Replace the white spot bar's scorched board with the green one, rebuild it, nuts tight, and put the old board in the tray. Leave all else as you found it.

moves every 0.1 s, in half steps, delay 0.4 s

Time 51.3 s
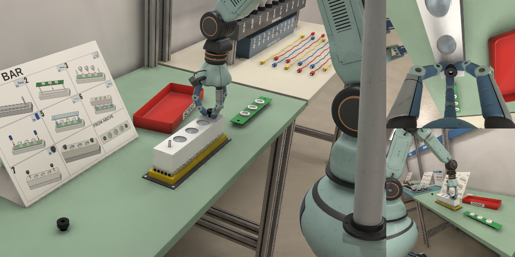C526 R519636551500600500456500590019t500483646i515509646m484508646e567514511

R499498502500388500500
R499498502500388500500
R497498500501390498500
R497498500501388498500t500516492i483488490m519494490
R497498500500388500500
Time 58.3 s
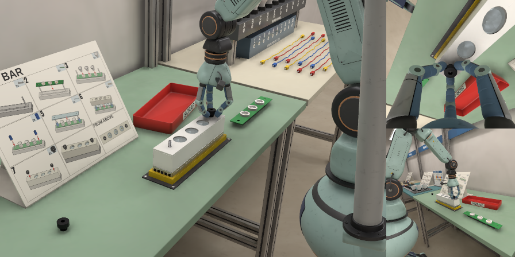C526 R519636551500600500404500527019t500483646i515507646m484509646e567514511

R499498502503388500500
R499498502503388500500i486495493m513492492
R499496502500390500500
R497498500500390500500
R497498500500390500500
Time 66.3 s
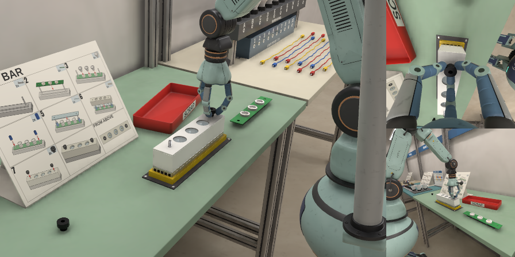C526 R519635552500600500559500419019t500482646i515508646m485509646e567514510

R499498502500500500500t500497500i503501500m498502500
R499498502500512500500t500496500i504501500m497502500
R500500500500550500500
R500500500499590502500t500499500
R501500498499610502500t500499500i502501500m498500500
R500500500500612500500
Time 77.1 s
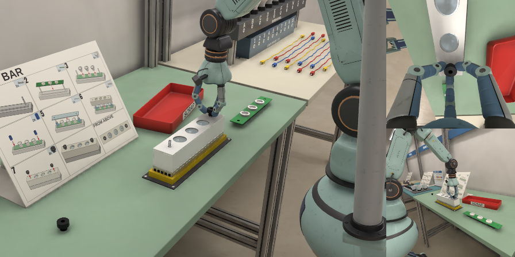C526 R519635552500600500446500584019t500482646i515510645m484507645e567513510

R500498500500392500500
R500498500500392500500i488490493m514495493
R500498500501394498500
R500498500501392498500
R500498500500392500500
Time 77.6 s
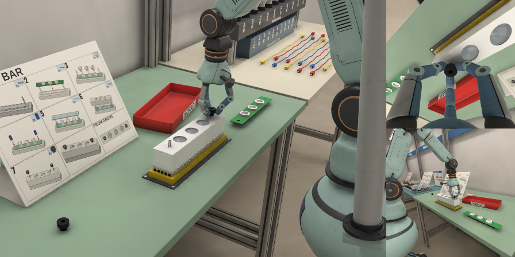C526 R519635552500600500400500499019t500482645i515510645m485508645e567513510

R500498500500394500500
R502500501501392498500
R500500500501394498500
R500500500500394500500
R502500501500392500500
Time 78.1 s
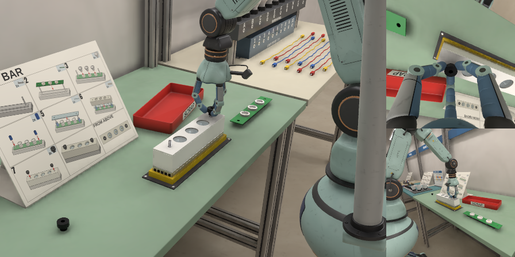C526 R519635552500600500447500415019t500482645i516509646m486508645e568513510

R502500501500416500500
R502500501500458500500
hold
hold
hold
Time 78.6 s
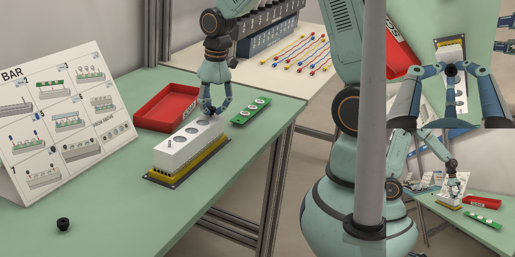C526 R519635552500600500543500410019t500482645i516509646m485509645e568513510

R502496501
R502492501
R502490501
R500492503
R499494502
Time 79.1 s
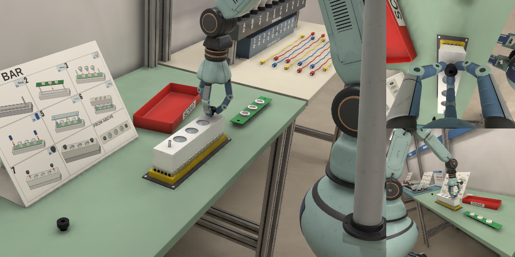C526 R519634552500600500559500419019t500482645i516509646m485508645e568513510

hold
Rt500509496i486490491
hold
R502498501
R502492501
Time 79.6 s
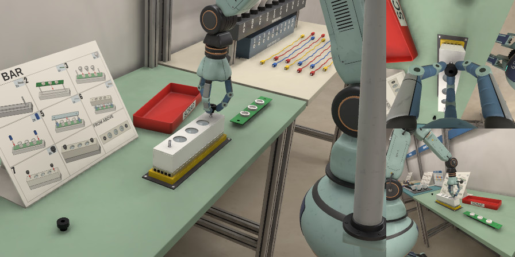C526 R519633552500600500559500419019t500482645i516509646m486509645e569513509

R502486504501508498500
R506482522500548500500t500508497i489492494m510496495
R510484546500592500500t500506498i491494495m508498497
R518502579500612500500i490493494m509497496
R525522605500616500500t500508496i488492493m510496495
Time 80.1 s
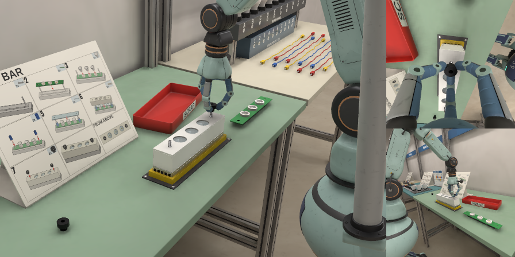C526 R519631552500600500558500418019t500482645i516509645m486508645e569512509

R530536616500616500500t500510495i486491492m512495494
R530540616500616500500
R528540615501614498500m512494494
R528540615503614500500
R529548613503616500500
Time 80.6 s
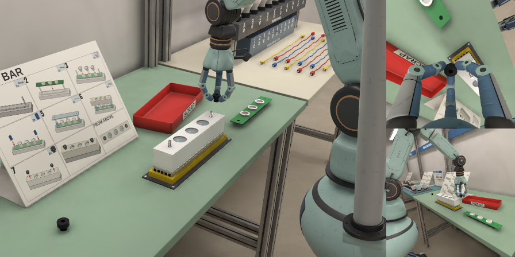C526 R523632571500600499473499404019t500482646i516509645m486509645e567515516

R527556603502616501500
R519564577502616501500
R512564550503610500500
R506548522503568500500
R501528506502524501500
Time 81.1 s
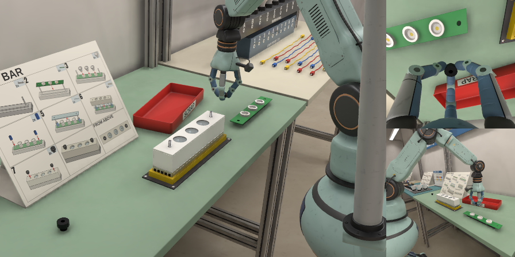C526 R531644602500600499402500479019t500482645i516509645m486508645e563528537

R498514499t500508497i488493494m509496496
R498508499t500506498i490495495m507497497
hold
R500502500
Ri490494495
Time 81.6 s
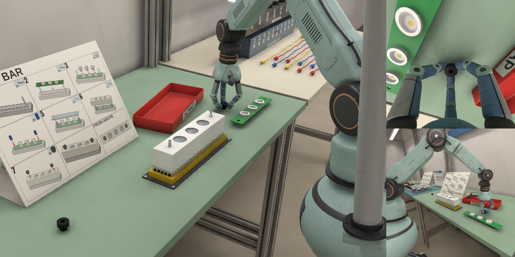C526 R533656611500600499409500542019t500482645i516509645m486508645e561539549

hold
Rt500505498i492495496m506497497
Rt500502499i497498499m502499499
R500502500500498500500t500499500i501501500m499501500
Rt500497500i503502500m497502500
R500502500500500500500t500495500i504502500m496502500
Rm497502500
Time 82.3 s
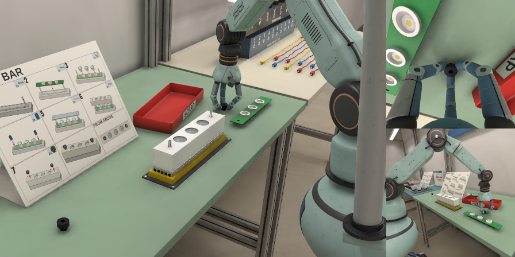C526 R533657611499600500409500541020t500482646i516509645m485509645e561540549

Rt500497500m496502500
Rt500498501i502501501m497502501
Rt500498501m497502501
R500494500
R500468500t500499500i501501500
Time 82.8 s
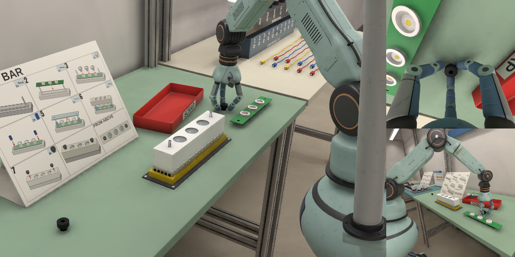C526 R533657611499600500409500541028t500477646i520511645m482511645e561540549

R500440497t500494500i505503500m495503500
R495418486500502500500t500483500i515509500m484509500
R489414469t500473500i524514500m476514500
R473424437500502500500t500477500i521512500m479512500
R462442405498504499500
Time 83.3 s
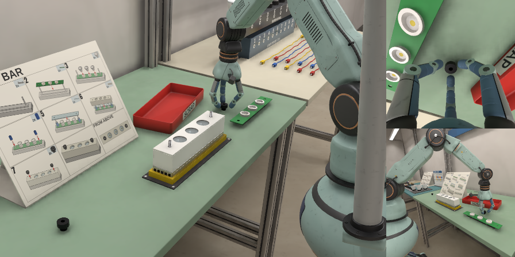C526 R533652611499600500409499541035t500474647i522512646m478513646e561539548

R455460385498504499500
R453476381498504499500
R453484381500504500500
R451484379499504502500
R451484377497504500500
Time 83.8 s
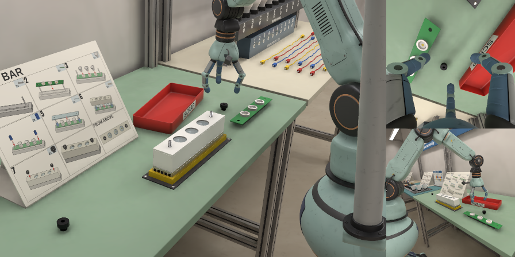C526 R527633595500600500410500543090t500447647i545526647m454526647e564525534

R451486377497504500500
R452486378497504500500
R453488381497504500500
R454500386497504500500
R460516401497504500500
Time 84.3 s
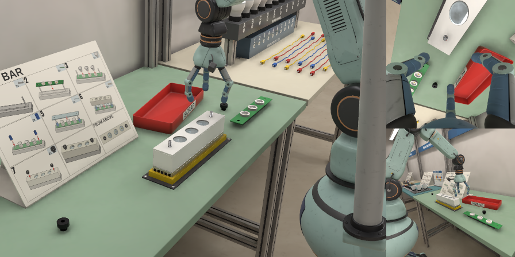C526 R514629562500600501411500546092t500446647i547527646m453527646e565516515

R473528434499504502500
R487534467
R494524488
hold
hold
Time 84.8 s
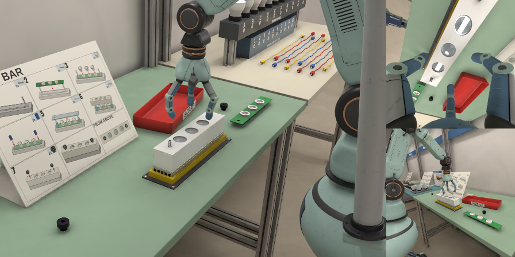C526 R503629533500600501413500550092t500446647i547527646m453527646e566513504

hold
hold
hold
hold
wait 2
R500502500
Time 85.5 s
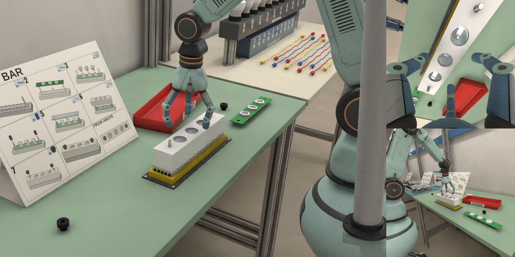C526 R502633530500600500414500550092t500446647i547527646m453527646e563514504

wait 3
R500514500
R501528498
R501536498
R500536500
R499534502500500500500
R500532500
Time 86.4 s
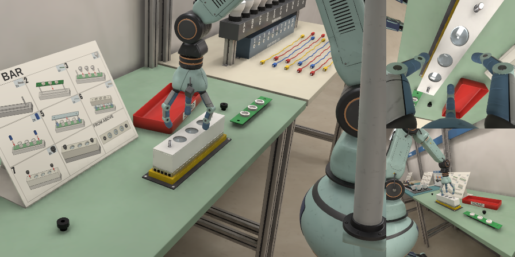C526 R502634530500600500414500550092t500446647i547527646m453527646e563514505

R500520500
hold
hold
Rt500506500i495497500m505497500
Rt500512500i489494500m510494500
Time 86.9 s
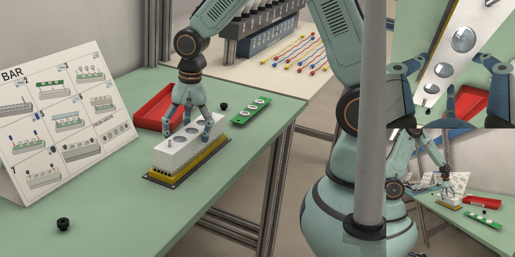C526 R503643530500600500414500550092t500446647i547527646m453527646e557517507

Rm510494500
Rt500500499i498499500m502499500
Rt500504499i497497499m504497499
Rt500510498i491493498m509493498
Rt500514498i485491497m515491497
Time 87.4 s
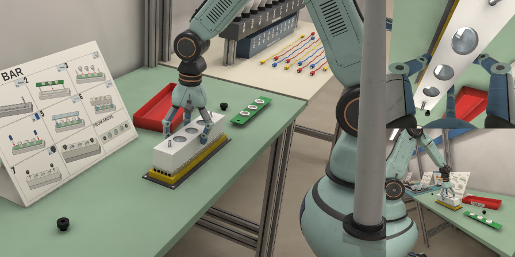C526 R503644530500600500414500550079t500452647i541524646m459524647e557518507

Rm512492497
Rt500519497i487489497m513490497
Rt500520496i491489497m509489497
Rt500519497i493489498m508489498
R500496500t500518497i494488498m506488498
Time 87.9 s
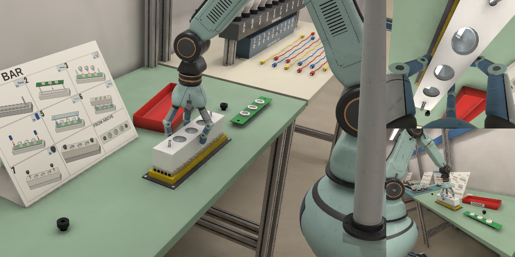C526 R503644530500600500414500550068t500452646i533522646m467522646e557518507

R500476500
R500456500i494487497m506487497
R501442498
R500438500i495486497m505487497
R499438502
R498438499m504487498
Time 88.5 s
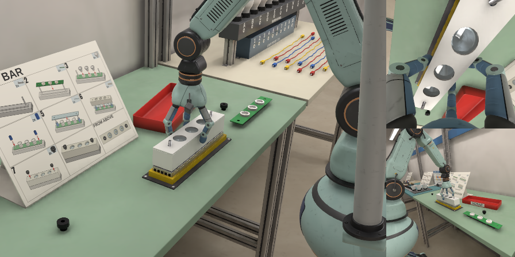C526 R502642530500600500414500550065t500453647i530521646m470521646e558517507

R492436481
R482438461i496487498m503487498
R465456428
R451482399i497486498m503487498
R444502386
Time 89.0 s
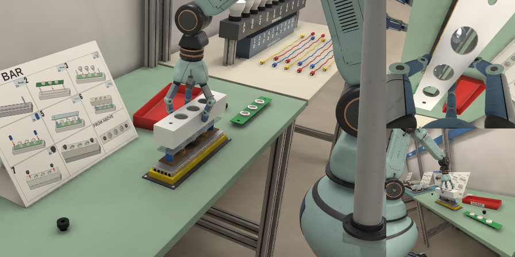C526 R502626530500600500414500550065t500452647i531520646m470520645e567512503

R442514382
R442518382m502487498
R443520381
R443520381
R442520382
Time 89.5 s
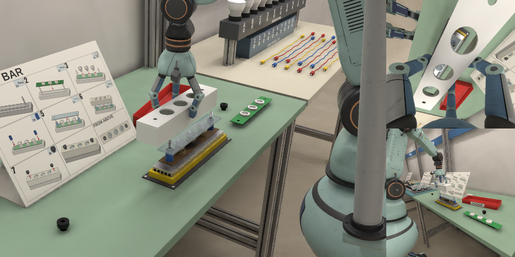C526 R493617509500600501414500550065t500452647i531520646m469520646e567511497

R443520383
R444520382
R444528382
R447542389
R455572410
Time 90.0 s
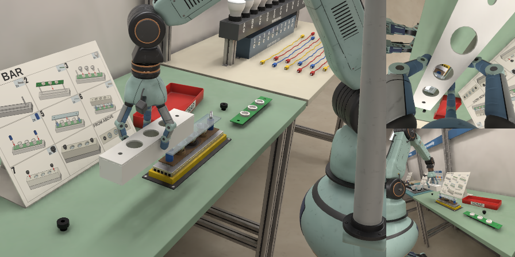C526 R477622478501600501414500550065t500451647i531520646m469520646e552518489

R467594437
R481600465
R494588488
R500558500
R502530501
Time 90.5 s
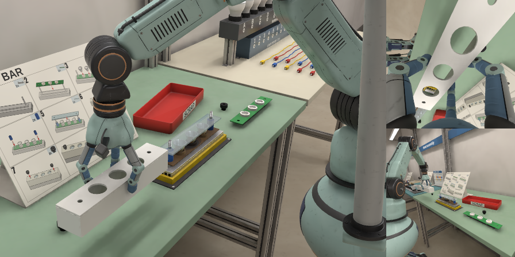C526 R464633449501600501414500550065t500451647i531520646m469520646e536531475

R500512500499500502500
hold
hold
hold
R500500500
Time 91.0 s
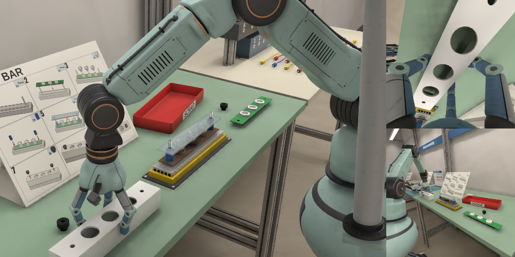C526 R462651444500600500414500550065t500451647i531520646m469520646e528540471

R500504500
R500508500
R500510500
R500498500
hold
R500500500
